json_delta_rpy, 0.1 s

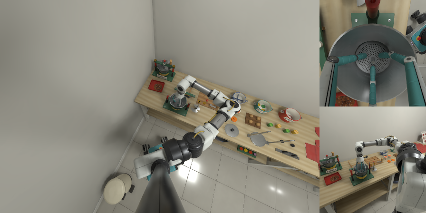R 441 -352 906, 0 0 -100, -30 95 0, 38, tips 0 -26 200, 22 12 200, -22 13 200. Camera 48 -30 1892, 38 -12 -92, -32 -95 0

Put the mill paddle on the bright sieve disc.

{"arm": {"position": {"x": 0.0, "y": -0.4, "z": 5.3}}}
